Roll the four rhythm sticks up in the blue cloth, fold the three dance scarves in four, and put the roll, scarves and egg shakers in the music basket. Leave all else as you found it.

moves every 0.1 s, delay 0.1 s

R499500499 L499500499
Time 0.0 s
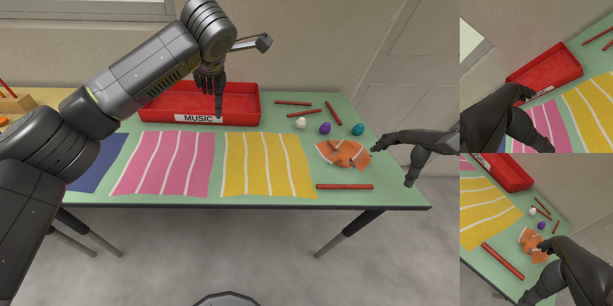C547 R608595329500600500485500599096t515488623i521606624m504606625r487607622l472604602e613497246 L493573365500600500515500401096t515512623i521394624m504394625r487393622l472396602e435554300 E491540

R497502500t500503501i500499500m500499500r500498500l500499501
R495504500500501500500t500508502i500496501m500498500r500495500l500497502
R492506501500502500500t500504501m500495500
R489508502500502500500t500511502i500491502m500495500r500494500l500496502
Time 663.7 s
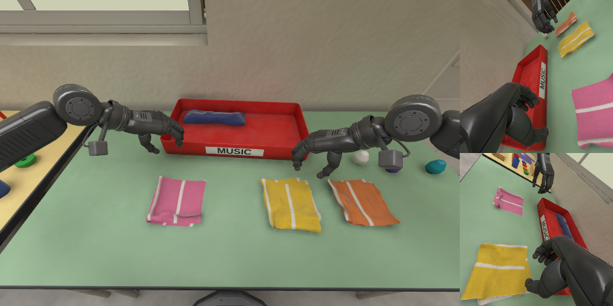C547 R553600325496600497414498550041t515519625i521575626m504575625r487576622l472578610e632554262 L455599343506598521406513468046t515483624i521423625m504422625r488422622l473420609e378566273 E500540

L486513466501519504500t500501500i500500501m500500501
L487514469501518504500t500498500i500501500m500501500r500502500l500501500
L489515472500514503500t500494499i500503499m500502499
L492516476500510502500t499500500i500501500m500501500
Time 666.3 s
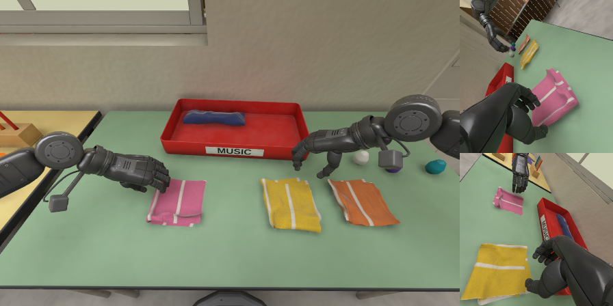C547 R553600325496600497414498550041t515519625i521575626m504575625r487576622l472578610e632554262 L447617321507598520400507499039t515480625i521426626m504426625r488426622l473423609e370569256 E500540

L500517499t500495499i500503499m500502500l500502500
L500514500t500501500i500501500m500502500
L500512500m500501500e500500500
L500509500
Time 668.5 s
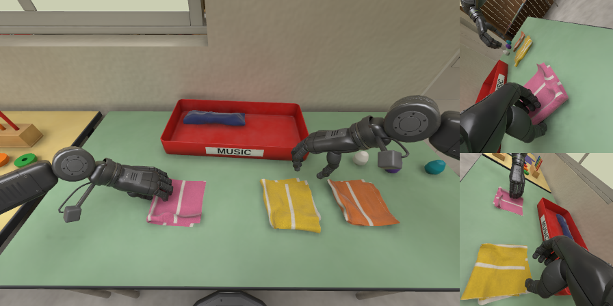C547 R553600326496600497414498550041t515519625i521575626m504575625r487576622l472578610e632554262 L447627321506598521400507500031t515476625i521431625m504429625r488431622l473429609e370571256 E500540

L503504500500501498500t500493499i500503500m500501500
Li500502500m500501500l500502500
L503503500t501496499i500502499m500502499r500502500l500502500
L503503500500500499500m500502500
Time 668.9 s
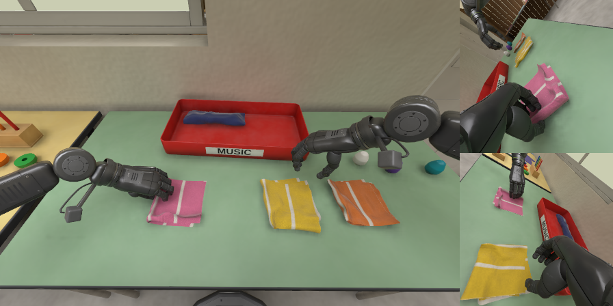C547 R553600326496600497414498550041t515519625i521575626m504575625r487576622l472578610e632554262 L448627321508597521400508501023t514471624i521435625m504431625r488436622l473434609e371572257 E500540

L503503500t501497500i500501500l500502500
L502503499500500499500t501498500
Lm500501500
Lt501498500i500501500m500502500r500501500l500501500
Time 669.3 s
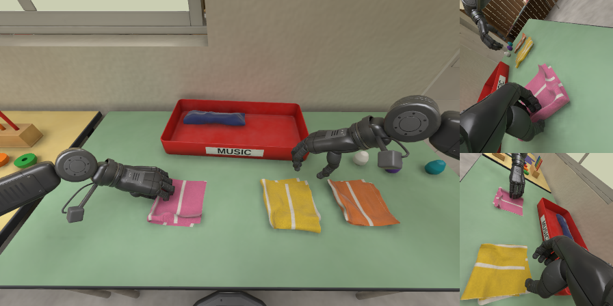C547 R553600326496600497414498550041t515519625i521575626m504575625r487576622l472578610e632554262 L449627321509597521400509501020t514469623i521436625m504432625r488437622l473435609e371572257 E500540

Lr500502500
Lt501497500i500501500
Li500501500m500501500l500501500
Lt502496500i500502500m500501500r500501500l500502500
L501504500500500499500t502492498i500505499m500503499
Lt502491497i500506499m500503499r500502500
L502503499500500498500t502491497m500503499l500502500
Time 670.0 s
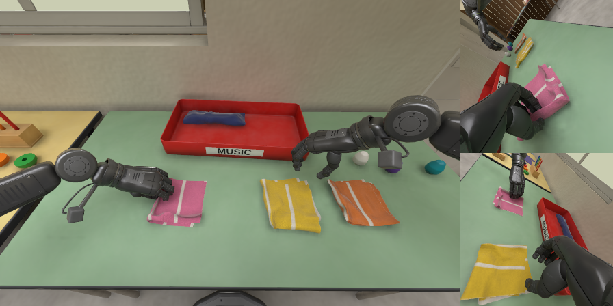C547 R553600326496600497414498550041t515519625i521575626m504575625r487576622l472578610e632554262 L449627321510597521400510501011t515464623i521439625m504436625r488439622l473438609e371572257 E500540

Li500504499m500502500
L501503499r500501500
L501503500499501499500i500503499m500502500
L502503500i500503499r500501500
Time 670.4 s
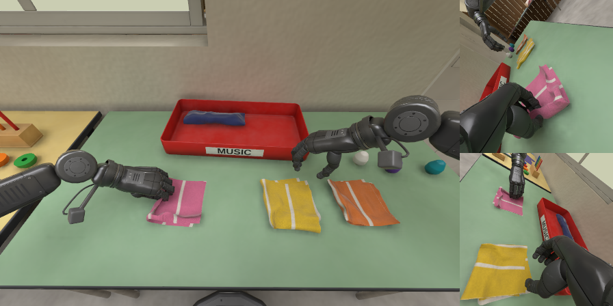C547 R553600326496600497414498550041t515519625i521575626m504575625r487576622l472578610e632554262 L450627321511597521401511501005t515460622i521441624m504438624r488441622l473440609e371572257 E500540

L502503500500500499500l499501500
L501503499500500499500r500501500
Lt501496499
hold
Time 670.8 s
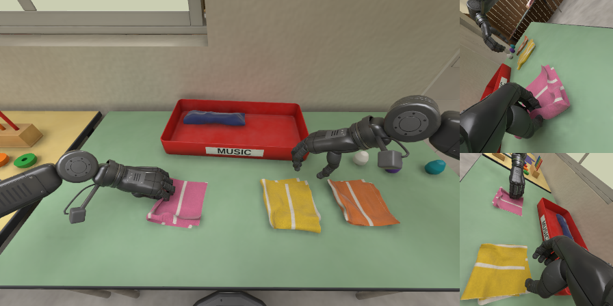C547 R553600326496600497414498550041t515519625i521575626m504575625r487576622l472578610e632554262 L451627321513597521401513501005t515460621i521442624m504439624r488442622l472440609e371573257 E500540

L500503500
Lt501495499i500503499
hold
Li500504499m500501500r500501500
Ll500501500
Lt501494498i500505499m500502499
hold
L500502499m500502499r500501500
hold
Li499505499
Lt501494498
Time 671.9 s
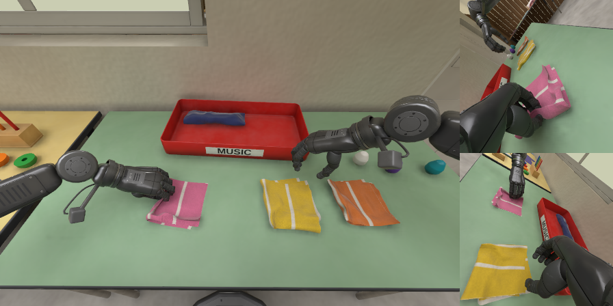C547 R553600326496600497414498550041t515519625i521575626m504575625r487576622l472578610e632554262 L451627321513597521401513502003t515459622i520443625m504440624r488444622l472442609e371573257 E500540

Lm500502500
Lt501493498i500505498l500501500
Lr500501500
L500501500i500506498
Lm500502499l500501500
L500502500
Li500505499r500501500
Lt502493498
L499501500i500506498m500502500
Lt502492498l500501500
L500501500r500501500
Lt501493498
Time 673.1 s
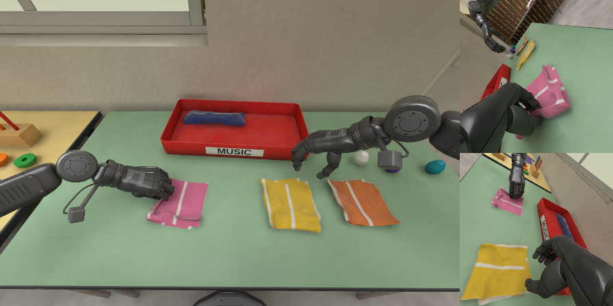C547 R553600326496600497414498550041t515519625i521575626m504575625r487576622l472578610e632554262 L450627321513597521401513501001t515458623i521443625m504442625r488446622l472444609e371573257 E500540

Lt501492497i499507498m500503499l500501500
L500500500t501495498i499506498m500502499r500501500
L500499500t501499500i500503499m500501500
L500497500
L500495499
L500493499l500501500
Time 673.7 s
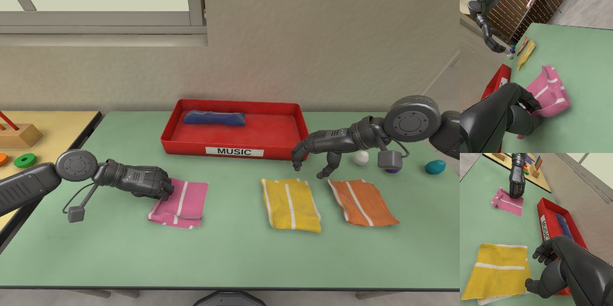C547 R553600326496600497414498550041t515519625i521575626m504575625r487576622l472578610e632554262 L451626321513597521401513502001t515459623i521444625m504442625r488447622l472445609e371572257 E500540

L500491500r500501499
L500488500
L500485499
L500481499
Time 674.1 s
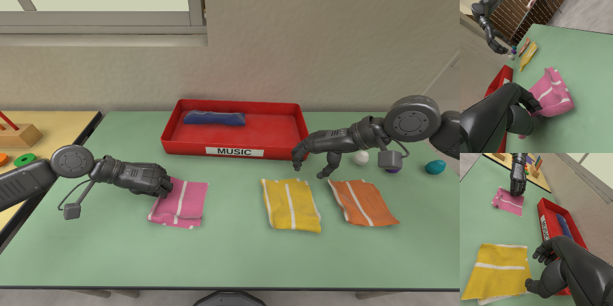C547 R553600326496600497414498550041t515519625i521575626m504575625r487576622l472578610e632554262 L451622321513597520401513501001t515459623i521444625m504442625r488448621l472446609e371571256 E500540

L501480500
L503481500
L507481500
L511481500
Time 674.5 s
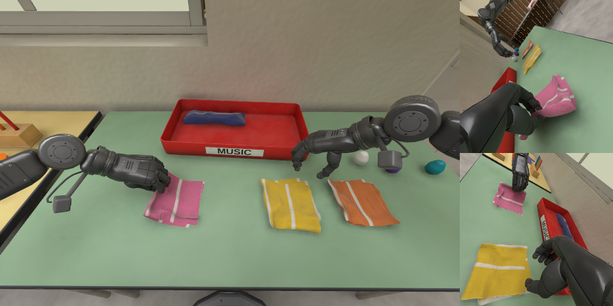C547 R553600326496600497414498550041t515519625i521575626m504575625r487576622l472578610e632554262 L451614321513597521401513501001t515459623i521444625m504442625r488448621l472446609e370569257 E500540

L515480500
L516480500
L516479500
L515480500
